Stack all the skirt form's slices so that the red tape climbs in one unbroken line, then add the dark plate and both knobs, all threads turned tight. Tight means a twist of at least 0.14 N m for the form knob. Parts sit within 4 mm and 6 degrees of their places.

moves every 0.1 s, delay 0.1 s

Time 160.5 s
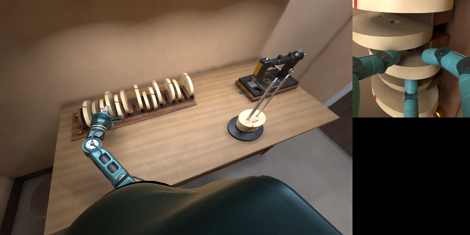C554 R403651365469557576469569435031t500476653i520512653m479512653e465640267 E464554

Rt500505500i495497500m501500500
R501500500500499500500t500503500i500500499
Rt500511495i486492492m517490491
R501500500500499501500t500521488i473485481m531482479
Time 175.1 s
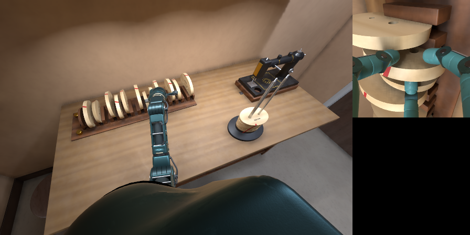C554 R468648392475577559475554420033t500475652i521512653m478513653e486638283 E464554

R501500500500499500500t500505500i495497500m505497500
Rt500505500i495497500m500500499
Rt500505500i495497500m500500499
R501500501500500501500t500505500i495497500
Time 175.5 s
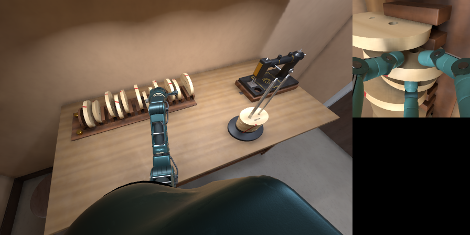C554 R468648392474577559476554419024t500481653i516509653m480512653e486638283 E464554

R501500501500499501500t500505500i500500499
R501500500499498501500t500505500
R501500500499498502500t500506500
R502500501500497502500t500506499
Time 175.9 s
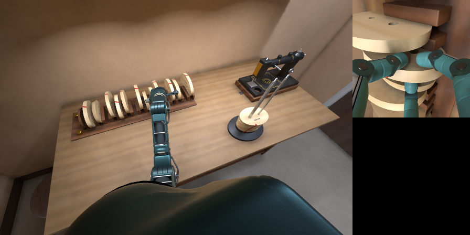C554 R469648392472577558476553419021t500486653i514508652m478513653e487637283 E464554

R502500502500497502500t500507499m501499499
R502500502499497502500t500507499
R502500501499497502500t500506497i494497498m509495497
Rt500516489i480488487m524486487
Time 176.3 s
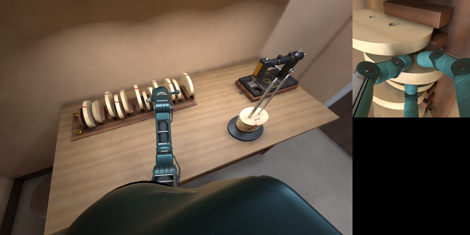C554 R469648393467576556478552417019t500492653i515509652m476514653e488637284 E464554

R501500500500499500500t500525481i469482476m536479475
R501500500500499500500t500520486i478487483m532481479
R502498499t500522485i479488483m535480477
R504493492502500501500t500523483i478487481m536479475
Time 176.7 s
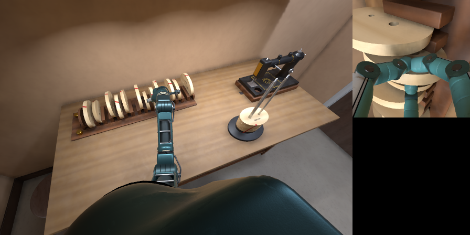C554 R469648393466576555480551417009t500495650i506503647m478513652e489637285 E464554

R507485485504500502500t500525481i475486478m539478471
R511476476505500502500
R513470469507500502500
R515464462509500503500
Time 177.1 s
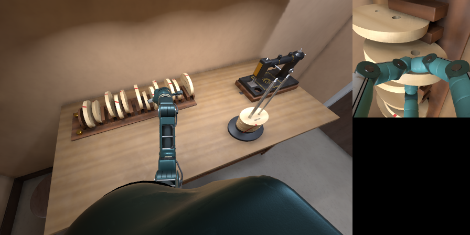C554 R473641386464572560478556420008t500495650i506503647m478513652e490639280 E464554

R520459458509501505500
R531457461509507512500
R543457469508513519500
R553459477507518523500
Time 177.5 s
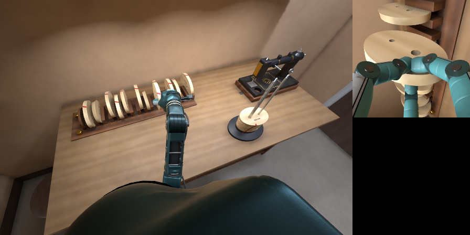C554 R484624370461559571465562430008t500495650i506503647m478513652e494644268 E464554

R558461483507520524500
R562464486507520524500
R564467488507520524500
R565469487508521525500
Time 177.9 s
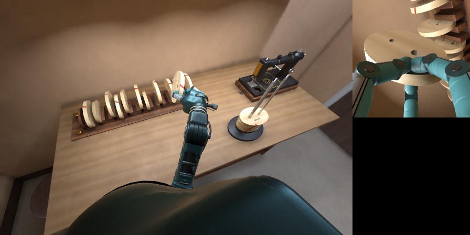C554 R509607363466538586429550450008t500495650i506503647m478513652e499644265 E464554

R565471486509521525500
R565472485510520525500
R564471484511520525500
R563470484511519523500
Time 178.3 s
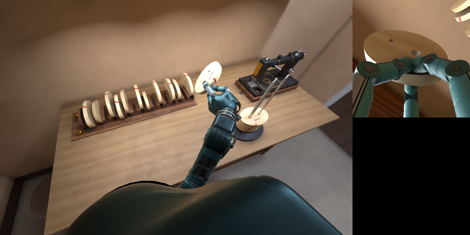C554 R537594357483516597405523480008t500495650i506503647m478513652e506643266 E464554

R563469484512519522500
R563469484512518521500
R563472485512518521500
R561481487512518523500
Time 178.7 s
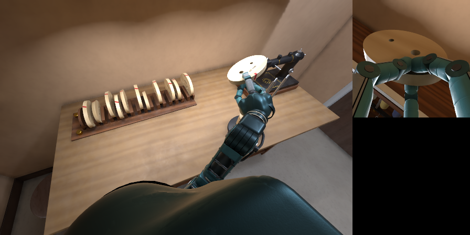C554 R564581351507498600401492507008t500495650i506503647m478513652e517639270 E464554

R556492490512517524500
R544501495510514522500
R531507499507510517500
R515506501504505509500
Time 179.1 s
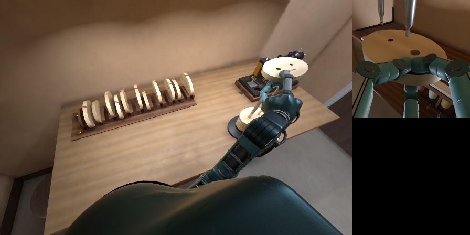C554 R587578347531489594413458524008t500495650i506503647m478513652e526634274 E464554

R504502500501502503500
R499500500
hold
hold
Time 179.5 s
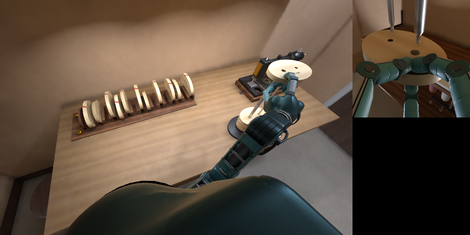C554 R589580347535489593416453526008t500495650i506503647m478513652e527633275 E464554

hold
hold
hold
R499499500
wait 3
R499501500500498499500
R499503501500497499500
R500507500500498499500
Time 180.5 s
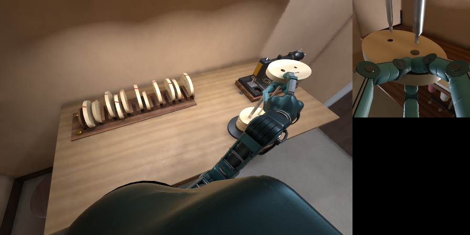C554 R589580348534490594415454525008t500495650i506503647m478513652e527633275 E464554

R500509500
R500509500
R500510500
R500512499
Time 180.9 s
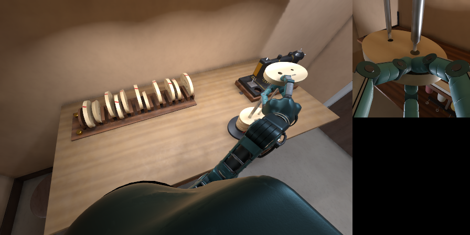C554 R589583348532489594414454524008t500495650i506503647m478513652e526635273 E464554

R500515499
R500520500
R500527500
R500536500
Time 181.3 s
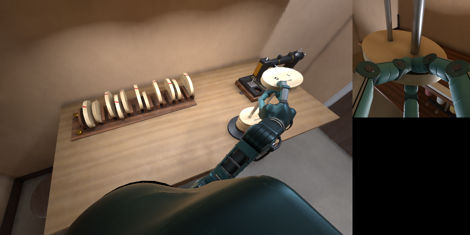C554 R589590348532489594414454524008t500495650i506503647m478513652e522637270 E464554

R500544500
R500549499
R499550499
R500549500
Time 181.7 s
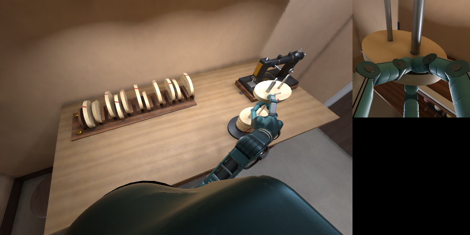C554 R589607348532489594414454524008t500495650i506503647m478513652e514642262 E464554

R500548500
R500541500
R499531499
R499516500
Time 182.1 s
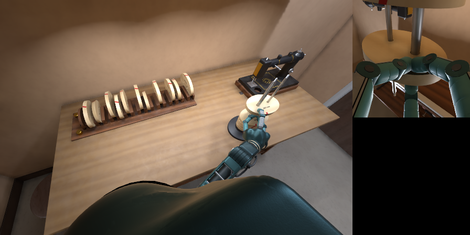C554 R589627348532489594414454524008t500495650i506503647m478513652e507645257 E464554

R500505500
hold
hold
hold
hold
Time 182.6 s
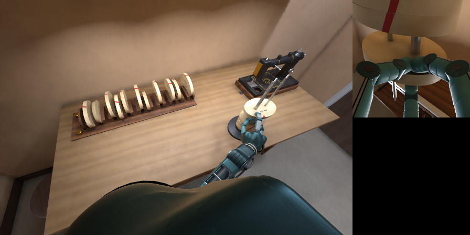C554 R589632348532489594414454524008t500495650i506503647m478513652e506645256 E464554

hold
R501499499
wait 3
R499503500499500501500t500521484i478487482m536479475
R499507500498500501500t500505494i492496494m523487488
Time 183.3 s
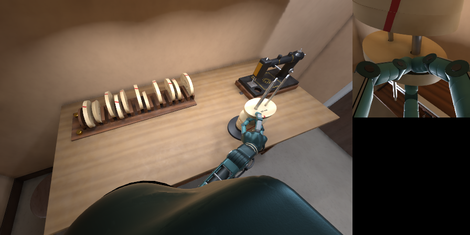C554 R589632348532489594414454524008t500495650i506503647m478513652e507645256 E464554

R499508499497500501500t500486501i510506504m506496498
R500507499496500502500t500479503i517510506m499500500
R500506499495500503500t500478504i517510506
R500505499494500503500t500483502i514508504
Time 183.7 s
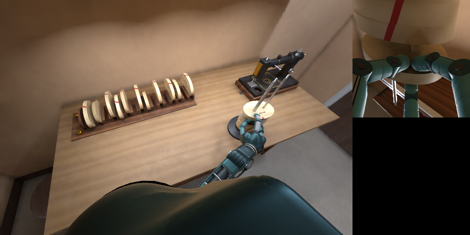C554 R589635348532494595415453526020t500484651i512507650m478513652e506645256 E464554

R500503499493500504500t500494500i505503501
R499502500493500504500t500501500i501500500
R499501500492500504500t500503499i496498498m502499499
R499500499491500505500t500508497i489493495m510494496
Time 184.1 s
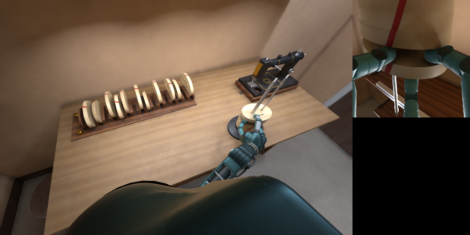C554 R589637347532505595418452530040t500470653i524514653m477513652e508645257 E464554

R498498495491500505500t500511496i485491494m514492494
R498498492490500504500t500505499i493496498m507496498
R498498490490500503500m503498499
R497498488491500503500t500498501i498499499m503498499
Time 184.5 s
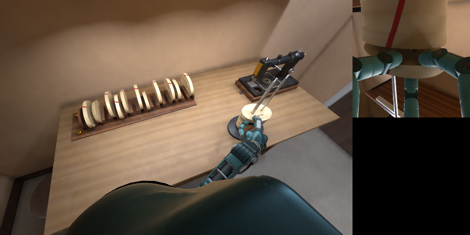C554 R588637346531520593421451537025t500478650i517510651m482510651e510644259 E464554

R498505492494500502500i499499499m502499499
R500512498t500496502i508505502m493504502
R500515503i508504503
R501512504m494503502
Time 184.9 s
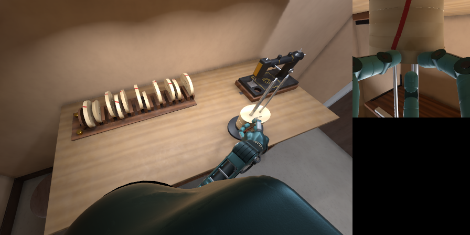C554 R588640343531529590423453542025t500476651i517510650m483510651e511644260 E464554

R500507502i502501501
R500502500
hold
hold
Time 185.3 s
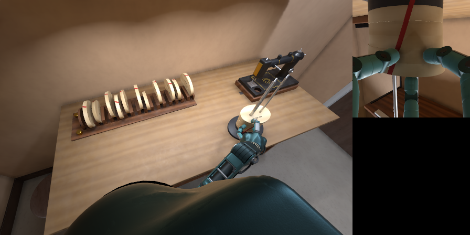C554 R588643344531529591423452542036t500474653i523513653m477513653e510644259 E464554

R495493490
R486487482499498498500
R467491485498495494500
R450498496496491489500
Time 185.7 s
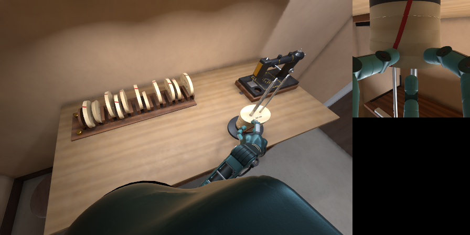C554 R585640340530530591422453541036t500474653i523513653m477513653e508645257 E464554

R436501504494487484500
R429500509494484482500
R428500514494482482500
R429499519494481483500
